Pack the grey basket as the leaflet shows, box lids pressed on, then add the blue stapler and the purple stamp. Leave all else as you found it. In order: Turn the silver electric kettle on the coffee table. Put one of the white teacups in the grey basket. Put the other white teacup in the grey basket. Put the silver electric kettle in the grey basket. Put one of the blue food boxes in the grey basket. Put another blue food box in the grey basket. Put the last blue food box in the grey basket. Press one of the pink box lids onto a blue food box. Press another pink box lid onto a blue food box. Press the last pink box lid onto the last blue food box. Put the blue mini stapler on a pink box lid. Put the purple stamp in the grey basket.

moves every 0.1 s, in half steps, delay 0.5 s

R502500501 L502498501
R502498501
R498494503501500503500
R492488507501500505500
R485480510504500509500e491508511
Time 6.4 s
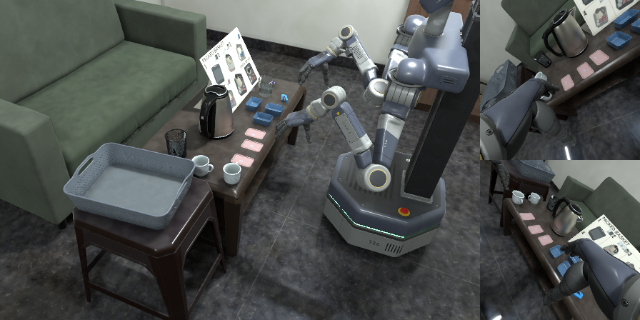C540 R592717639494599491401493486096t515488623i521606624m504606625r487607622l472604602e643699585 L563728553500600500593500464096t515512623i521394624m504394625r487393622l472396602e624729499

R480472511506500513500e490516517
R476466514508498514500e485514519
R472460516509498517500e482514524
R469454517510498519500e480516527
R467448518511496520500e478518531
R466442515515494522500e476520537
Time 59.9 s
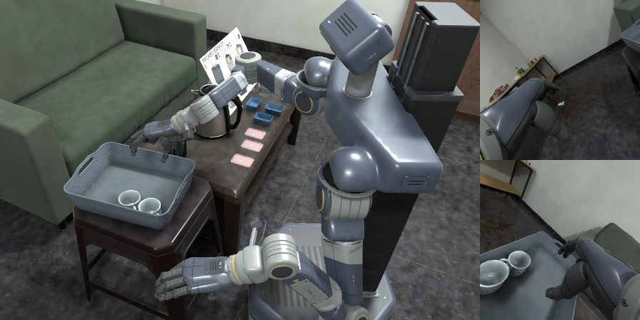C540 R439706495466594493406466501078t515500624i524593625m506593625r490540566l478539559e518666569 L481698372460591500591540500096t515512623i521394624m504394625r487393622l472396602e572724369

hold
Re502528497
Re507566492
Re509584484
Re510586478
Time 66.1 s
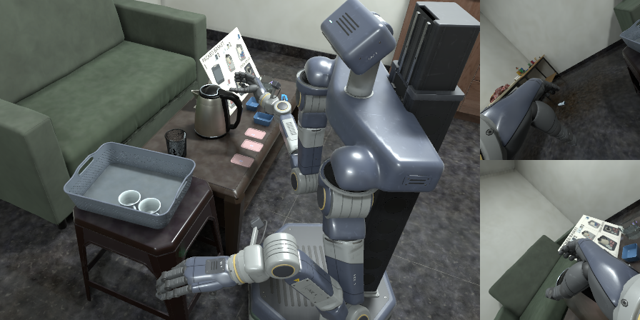C540 R510702610402493520521489597078t515500624i521593625m504593625r488594622l472594608e567733501 L482698372459591500591541500096t515512623i521394624m504394625r487393622l472396602e572724369

hold
hold
hold
hold
R500500500
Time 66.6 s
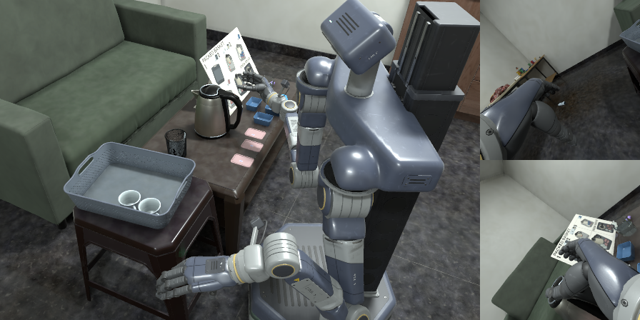C540 R515705617403489520521493597078t515500624i521593625m504593625r488594622l472594608e567734506 L482698372459591500591541500096t515512623i521394624m504394625r487393622l472396602e572724369

R500502500
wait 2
R489522503
R478546506
R473560507
R470566508
R465568508
R468566507
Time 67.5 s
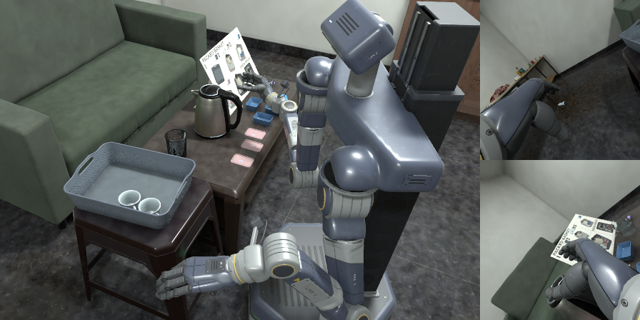C540 R514706617403489521521493597078t515500624i521593625m504593625r488594622l472594608e567734506 L482698372459591500591541500096t515512623i521394624m504394625r487393622l472396602e572724369

R475554507
R481542505
R484534504
R488528505
R494514503
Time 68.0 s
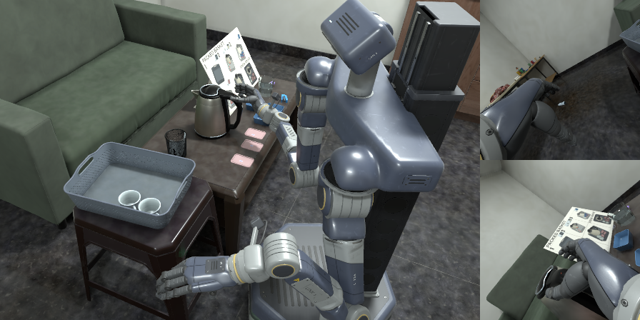C540 R505724619403489520521493598078t515500624i521593625m504593625r488594622l472594608e567734508 L482698372459591500591541500096t515512623i521394624m504394625r487393622l472396602e572724369

R500504500
hold
hold
hold
hold
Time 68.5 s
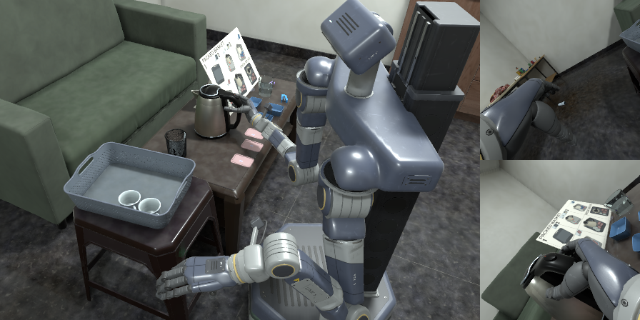C540 R500735620403489520521493598078t515500624i521593625m504593625r488594622l472594608e567734512 L482698372459591500591541500096t515512623i521394624m504394625r487393622l472396602e572724369

hold
R502498501
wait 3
Rt501495501i500491501m500491500r499491500l496501500
Ri502491501m499494501r498491500l498492503
Rt501493499i503490500m499491499r497490500
Rt500492498i503490500m500491499r498491500l498491503
Ri502490500m501491499r499491499l499491502
Ri501491499m501491498r500491499l499491502
Ri500491499m501491498r501491499l499491501
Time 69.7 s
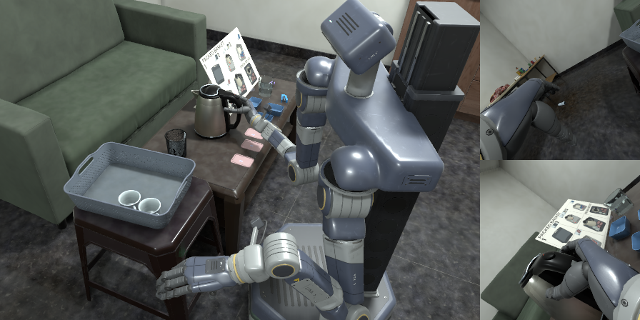C540 R501735620403489520521493597077t515497625i521589626m504589626r487589622l470594608e567734512 L482698372459591500591541500096t515512623i521394624m504394625r487393622l472396602e572724369

Ri499491499m501491498r501491498l500491501
Ri499491498m500492497r501491498l500491501
Ri499491498m500492497r501492498l502492500
Ri499491498m500492497r501492497l503492500
Ri499491497m500492496r501492497l503492500
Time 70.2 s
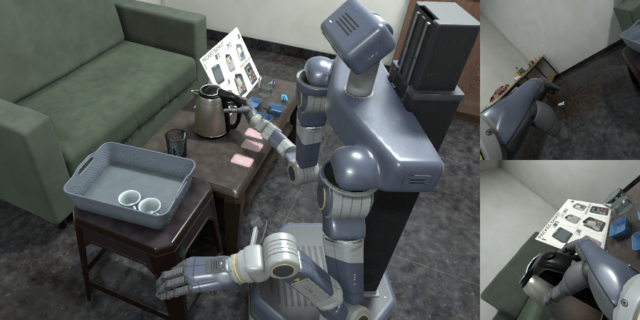C540 R501735620403489520521493598072t515488623i524574626m504576624r485575621l468579612e567734512 L482698372459591500591541500096t515512623i521394624m504394625r487393622l472396602e572724369

Ri499492497m500492496r501492497l503492499
Ri499492497m500492496r501492497l503492499
Ri499492496m500493496r501492496l503493499
Ri499492496m500493495r501492496l503493498
Ri499492496m500493495r501493496l503493498
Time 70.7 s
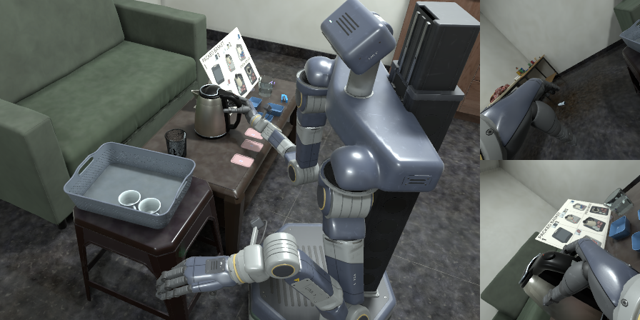C540 R501735620403489521521493597059t515488623i523560623m505563620r486564618l470566613e567734512 L482698372459591500591541500096t515512623i521394624m504394625r487393622l472396602e572724369

Rt499500500i499493495m500493495r501493496l503493498
Rt499501500i499493495m501494495r501493495l503493497
Ri499493495m501494495r501493495l503493497
Ri499493494m502494494r501494495l503493497
R500496500t500499500i500493494m501495494r501494495l503493496
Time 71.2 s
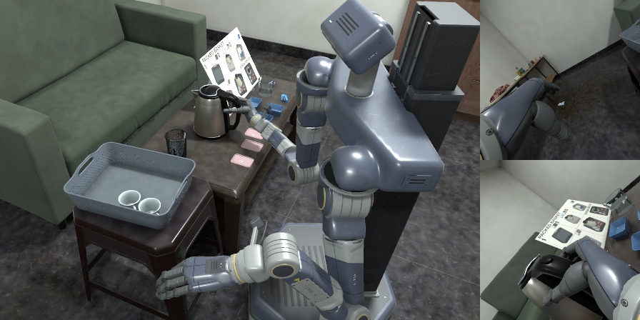C540 R501735620403489520521493597047t516487623i521547617m504552613r488553614l475553611e567734512 L482698372459591500591541500096t515512623i521394624m504394625r487393622l472396602e572724369

R497496501499500502500m501495494r501494495
R495496501501500503500i499497496m500495494r501494494
R495494501501500503500m500495494r501495494l502497498
R495494501t501501500i499499497m500496493r501495494l503497498
R495496501501500503500i500499497m499496493r501495494
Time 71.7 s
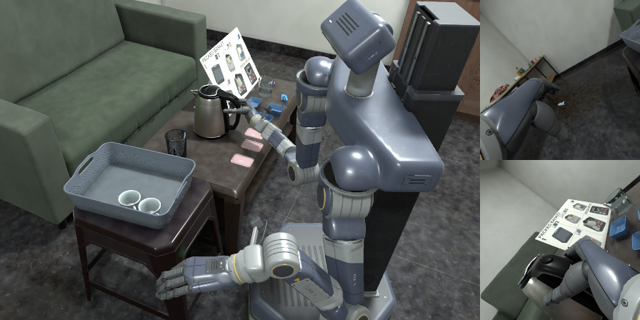C540 R500735620403489520521493598035t515489623i520536609m506542605r489543606l478543607e567734512 L482698372459591500591541500096t515512623i521394624m504394625r487393622l472396602e572724369

R495496501t501501500m499496493r500495494
R496494502i500499497m499497493r500496494
R495494501501500503500t500505502i500499497m500497493r500496494l501500499
R495496501m500497493r501496494
R495496501t499505501i500499497m500497493r501497493l500501500
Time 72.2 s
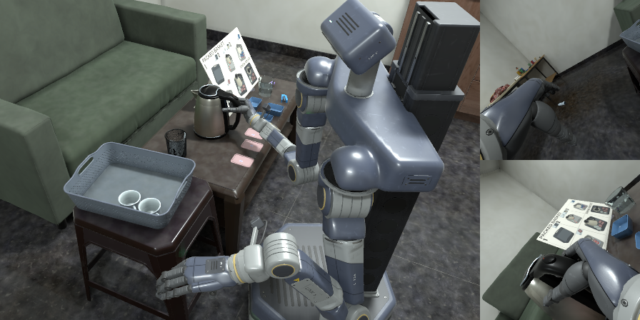C540 R499733621403487520521494597030t515488623i519532604m506535595r491534597l480537603e567734513 L482698372459591500591541500096t515512623i521394624m504394625r487393622l472396602e572724369

R495494501501500503500t499500499r501497493l501500499
R495494501t499496498i500500497m500500496r500497493
R495492501t502496499m500501497r500497493l502499498
R497480501t502499500i499500497l502499498
R500466500t503502501i499499497m500501497r500500496l502499498
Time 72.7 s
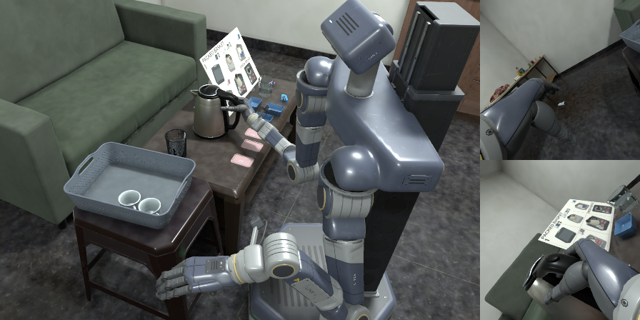C540 R497732621403486520522493597023t516492624i519530599m505529584r491528588l481535601e567734513 L482698372459591500591541500096t515512623i521394624m504394625r487393622l472396602e572724369

R503452499i499499497m500501498r500501497l502498498
R503440499t503502501i500499497m500501498l502498497
R503440499501500503500m500501498r500501498
R500448500t502500501i500500499m500501498r500501498
R502470501t502499500m500501498r500501498
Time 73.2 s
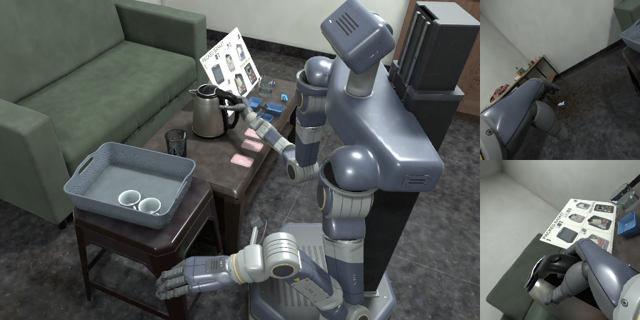C540 R496730621403485520521494597025t517490623i519530595m505529578r492524578l481534599e567734514 L481698372460591500591540500096t515512623i521394624m504394625r487393622l472396602e572724369

Rt500497498m501502498r500501498
R503496499
Rt491496498r500501498
R501492498t489496498r500501498
R501478498t491499499
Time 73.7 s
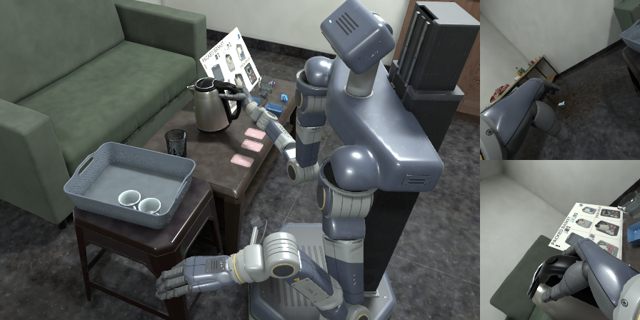C540 R496717621403485520522493597025t520490624i518530593m505531575r492526574l482532596e567734514 L482698372459591500591541500096t515512623i521394624m504394625r487393622l472396602e572724369

R500458496500498504500t495503501r499501498
R494440490500494504500t500509503i500501501r499501498
R487428483499490502500t502513504
R479420472499484502500
R471420462500478504500
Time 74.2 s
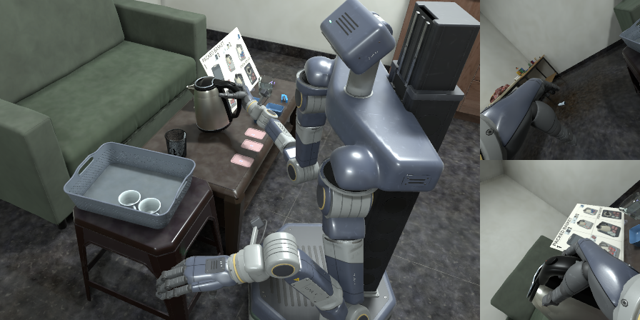C540 R496716621403485521522493597030t512486622i518529593m506532575r492527571l482531596e567734514 L481698372459591500591541500096t515512623i521394624m504394625r487393622l472396602e572724369

R462426453500474504500t491488495
R455432446499472502500t489482492
R452438443499472502500t490480491m500501498r500501499
R450444439500472504500t495486493
R447450435500470504500t501498500
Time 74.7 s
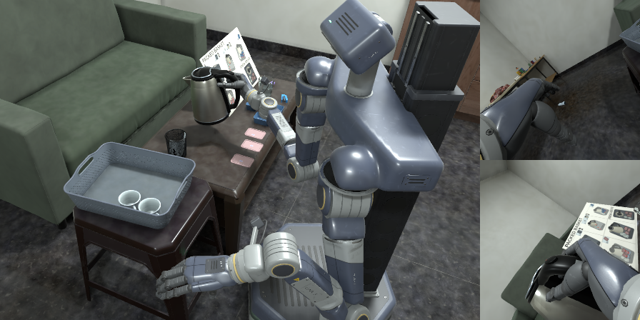C540 R492699616402484511512493599020t512497625i518530594m506533575r491528569l483532596e567734517 L482698372459591500591541500096t515512623i521394624m504394625r487393622l472396602e572724369

R447454435498470503500t503508504
R447458432499472502500e497492533
R445462431501472503500
R444468433501472503500
R440470431499470502500
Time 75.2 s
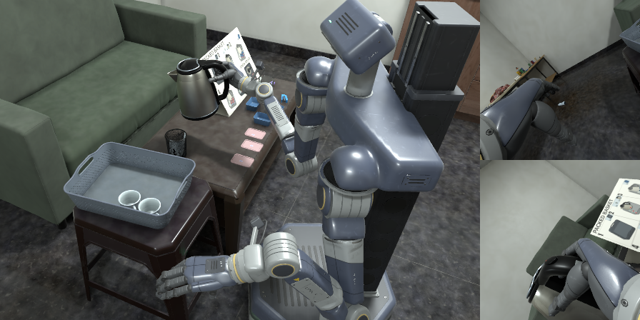C540 R478683599403484484485493599040t501476616i518530594m506533575r491529569l483532596e565733524 L481698372459591500591541500096t515512623i521394624m504394625r487393622l472396602e572724369

R441472429499472502500
R442474428499472502500
R441476429499472502500
R441478429499472502500
R441482429499472502500
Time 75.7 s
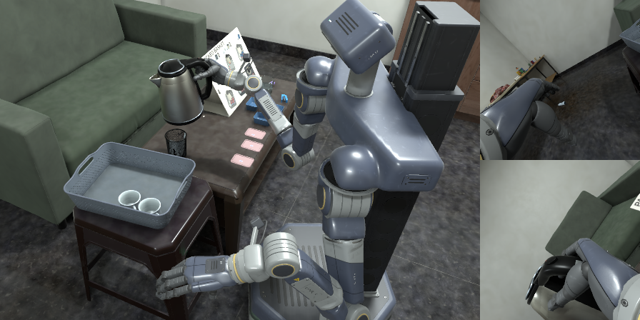C540 R462673579411484458459492591032t505485620i518530594m506533574r491529569l483532596e562731534 L481698372459591500591541500096t515512623i521394624m504394625r487393622l472396602e572724369

R441484427499472502500
R439488426499472502500e459476532
R438490427497472501500
R440492428497472501500
R441494427499472502500
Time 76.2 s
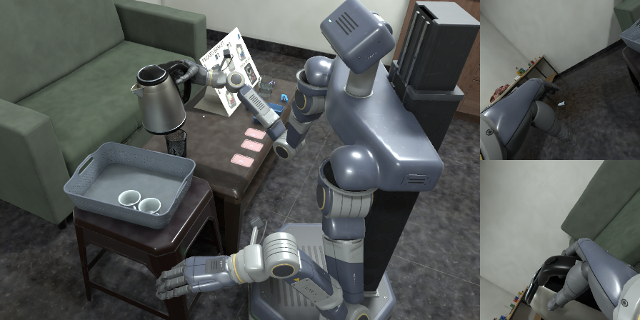C540 R446667559426484435435492576032t505485621i518530594m506533574r491529569l483532596e554726543 L481698372460591500591540500096t515512623i521394624m504394625r487393622l472396602e572724369

R438498427499472502500
R438502427497472501500
R441508427497474501500
R442514428499476502500
R447522432500480500500
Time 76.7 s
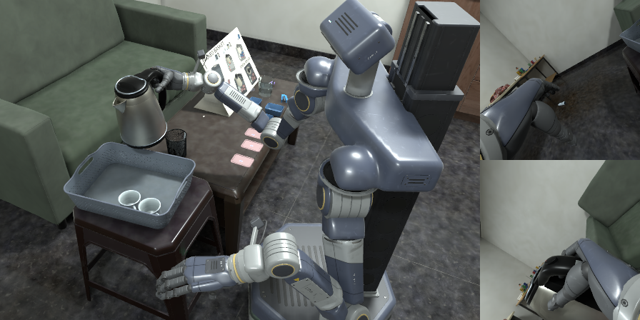C540 R429666537447484417417492555032t505485621i518530594m506533574r491529569l483532596e540719549 L481698372459591500591541500096t515512623i521394624m504394625r487393622l472396602e572724369

R455530442498486499500
R471536462497492501500
R486534480
R497518494
hold
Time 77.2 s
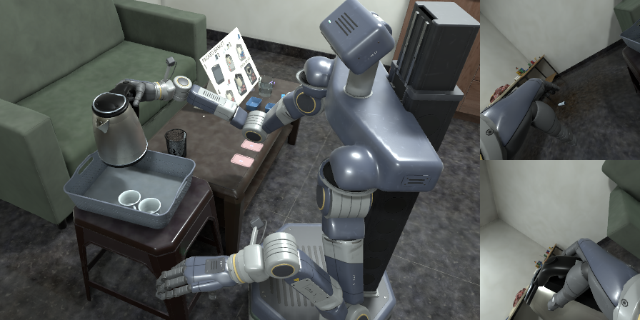C540 R412669516470484406405491531032t505485621i518530594m506533574r491529569l483532596e522711544 L481698372460591500591540500096t515512623i521394624m504394625r487393622l472396602e572724369

hold
R502496501498500499500
R502496501497500498500
R499506495497504498500
R493522484498508499500e506510490
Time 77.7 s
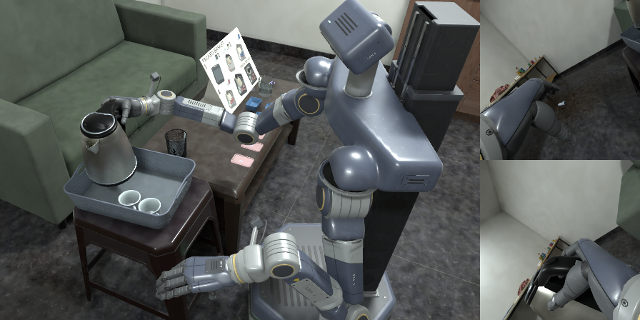C540 R406678509475484404404491526032t505485621i518530594m506533574r491529569l483532596e518710539 L481698372460591500591540500096t515512623i521394624m504394625r487393622l472396602e572724369

R489540480498510499500
R490550481497510501500
R495556485497506501500
R499554495
R501546498498502499500
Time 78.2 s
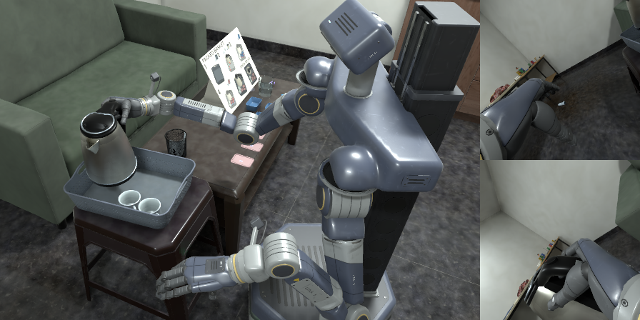C540 R406680508473484405404492528032t505485621i518530594m506533574r491529569l483532596e519711539 L481698372459591500591541500096t515512623i521394624m504394625r487393622l472396602e572724369

R503534499
R504526505
R505522515
R506520522
R505522524
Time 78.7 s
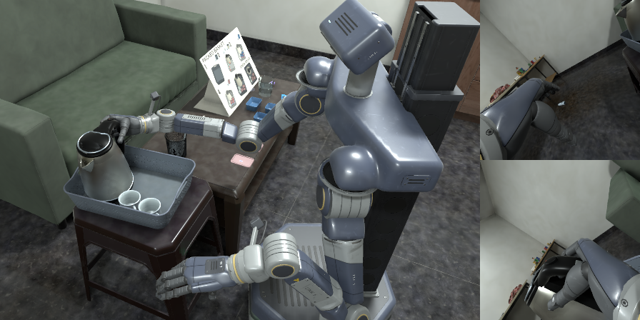C540 R403695505467484407406492534032t505485621i518530594m506533574r491529569l483532596e521715532 L481698372460591500591540500096t515512623i521394624m504394625r487393622l472396602e572724369

R504524521
R505522519
R505516515m500501499r500501499
Rm500501498l501499499
R502504504
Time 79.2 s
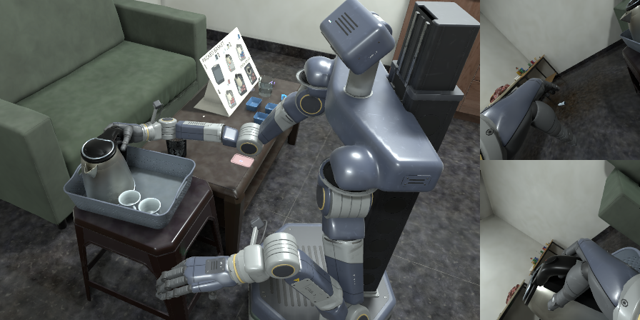C540 R404703508467483407406493535032t505485621i518530594m506534573r491529569l483532596e521716532 L482698372459591500591541500096t515512623i521394624m504394625r487393622l472396602e572724369

Rr500500499
R502502501r500500499l501500499
Rt502502501i501500501m500500501r500499502l500501501
Rt506495499i501502504m500501506r500501506l500503503
Rt505491497i501502504l499504503
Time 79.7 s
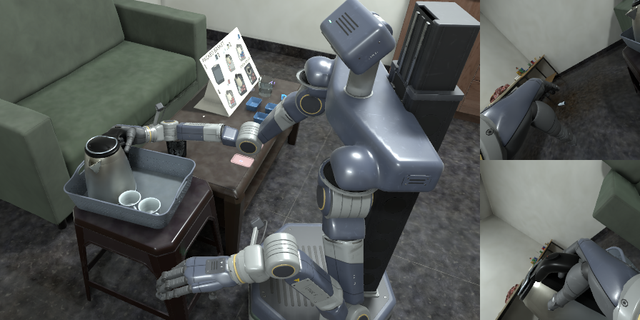C540 R404707512467483407406493535033t505485621i518530594m506535572r491530568l483531595e521715532 L482698372459591500591541500096t515512623i521394624m504394625r487393622l472396602e572724369

Rt505491497i501502504m500501506r500501506l499503501
Rt506494498i501501503m500502506r500502506l499503501
Rm500502506r500502506l499503501
R500498500502500501500i500501503m500502506r500502506l500503501
Rm500501505r499502506l500503501
Ri500501503r499503506l500503500
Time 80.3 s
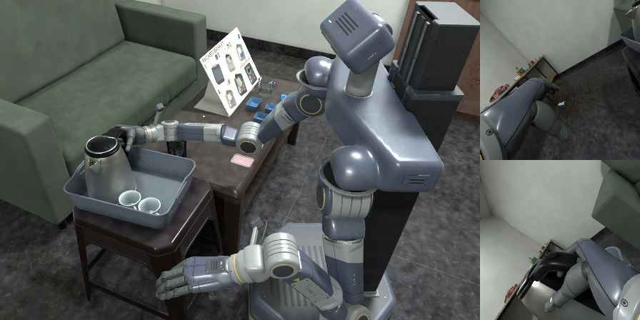C540 R404707512467483407406493535041t510478619i519532598m506535578r491530573l482534597e521715532 L481698372459591500591541500096t515512623i521394624m504394625r487393622l472396602e572724369

Rm500500503r499503506l500503500
Ri500501503m500500503l499503500
Rr500500503l500502499
Ri500501503m499499503r500500503l501500499
Rl501499498
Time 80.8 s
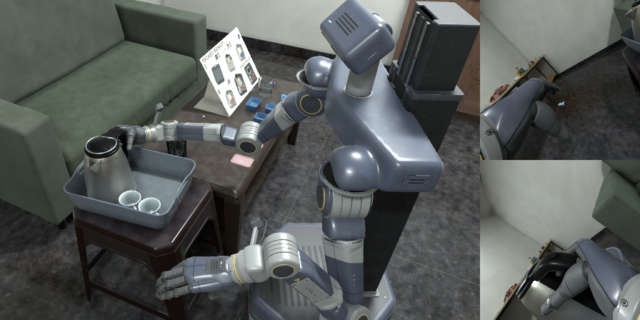C540 R404707512467484407406492534044t515476618i520533602m506538586r490533582l480538599e520715532 L482698372459591500591541500096t515512623i521394624m504394625r487393622l472396602e572724369

R505502507i500501502m500499503r500500503l501499498
R506510517m500500503l501499498
R506514522m500500503r500500503l501499498
R505510519m500500503r500500503l501499498
R505506512m500500503l501499498
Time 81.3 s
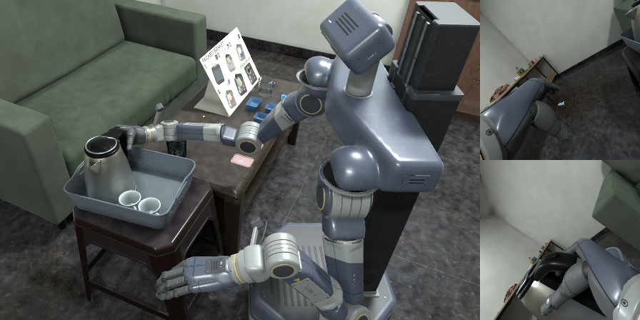C540 R404707512467484407406492534045t515476618i520535606m505537590r490534588l479541598e520715532 L482698372459591500591541500096t515512623i521394624m504394625r487393622l472396602e572724369

Rm500500503r500500503l501499498
Ri500499500m500500503r500500503
R502500501m500500503
Ri500498499m500500503r500500503
R502498501t500503501i500502502m500503506r500503506l502503503
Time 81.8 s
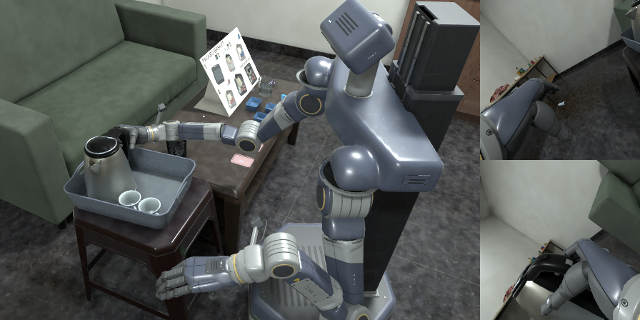C540 R405710516467484407406492534045t515476618i520536607m506536595r490534592l478539595e520715533 L482698372459591500591541500096t515512623i521394624m504394625r487393622l472396602e572724369

Rt500523506i502559517m499540525r497543526l500535517
Rt500514506i501577514m499559526r497567525l495564509
Rt500507503i500565507m499554518r496562517l494560502
Ri499526497r499530502
Ri500502500m500518499r501512498l498509496
Rr501506499l499503499
Ri500498501
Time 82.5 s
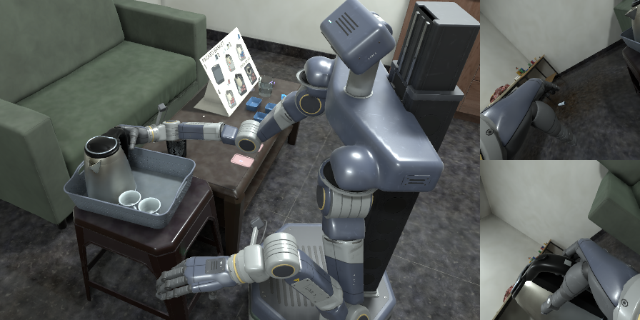C540 R405711516467484407406492534057t515487622i522562623m504555616r488554614l478555607e520714533 L482698372459591500591541500096t515512623i521394624m504394625r487393622l472396602e572724369

hold
hold
hold
hold
hold
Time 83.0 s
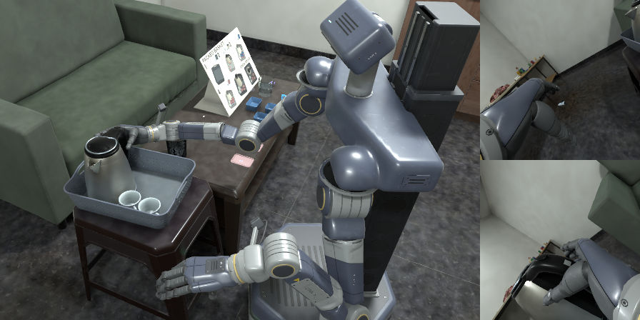C540 R405711516467484407406492534096t515488623i521607624m504605626r487606622l472604602e520714533 L482698372459591500591541500096t515512623i521394624m504394625r487393622l472396602e572724369

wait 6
R503484506
R505460519e506496522
R509436533
R511416541
R517416542503500499500
R528428539508500498500
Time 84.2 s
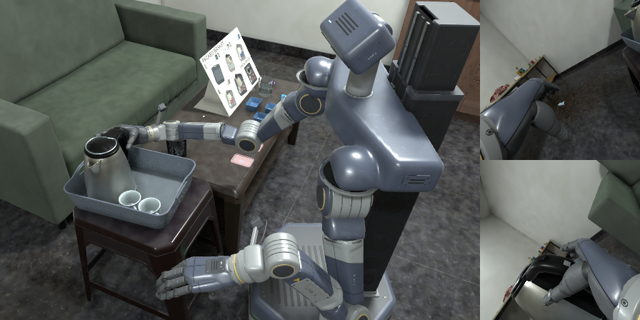C540 R405709517467484407406492534096t515488623i521606624m504606625r487607622l472603603e521715534 L481698372459591500591541500096t515512623i521394624m504394625r487393622l472396602e572724369

R534450533518502497500
R536474525529504494500
R538488522534504494500
R537490524534504494500e530492540
R535492523535504492500
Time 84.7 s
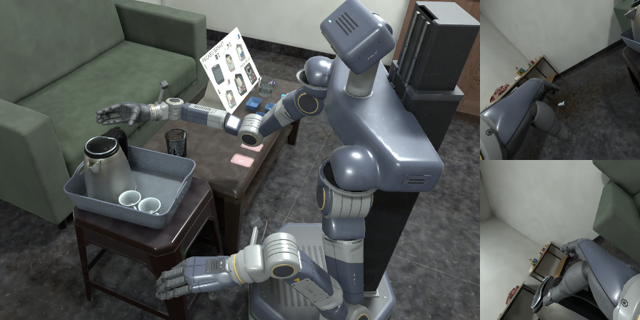C540 R409690527467487407406492534096t515488623i521606624m504606625r487607622l472603603e524713543 L482698372459591500591541500096t515512623i521394624m504394625r487393622l472396602e572724369

R535494523536506493500
R535494520536506493500
R535494515535504492500
R535494511535504492500
R535496507536506493500
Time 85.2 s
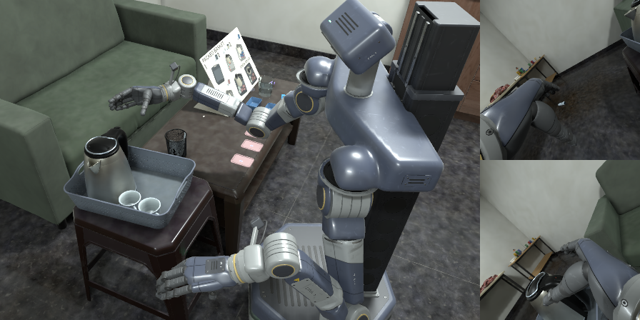C540 R419687534463518409407488536096t515488623i521606624m504606625r487607622l472603603e532711554 L482698372459591500591541500096t515512623i521394624m504394625r487393622l472396602e572724369

R535496499535506495500
R535496492534504494500e517486523
R533496487535504492500
R534498481536506493500
R534498473535506495500
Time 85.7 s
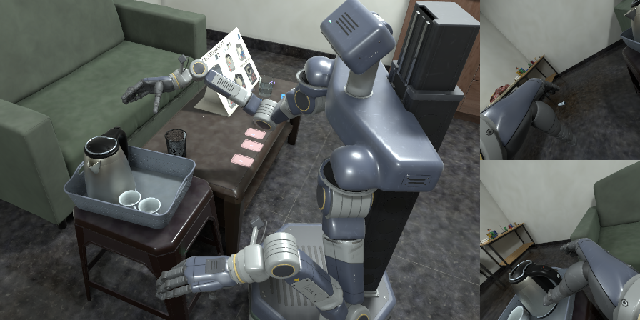C540 R428687539460550423408482536096t515488623i521606624m504606625r487607622l472603603e539709561 L482698372459591500591541500096t515512623i521394624m504394625r487393622l472396602e572724369

R533498471534506494500
R533498471535506492500
R534498469536504493500
R534500469535504495500e488474514
R533500471535506495500e483470513
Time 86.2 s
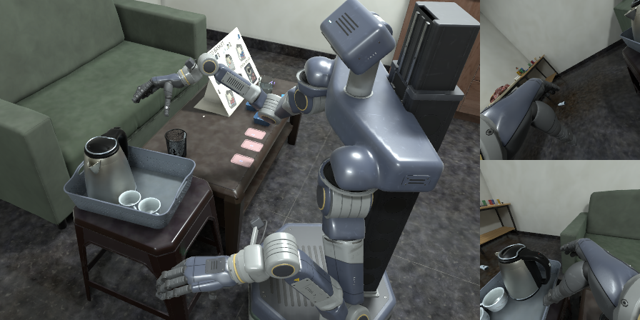C540 R438688536460575447409475534096t515488623i521606624m504606625r487607622l472603603e542706566 L482698372459591500591541500096t515512623i521394624m504394625r487393622l472396602e572724369

R537500475531506495500e483474509
R541500480524504495500e491482508
R530502487515502497500
R515500495
hold
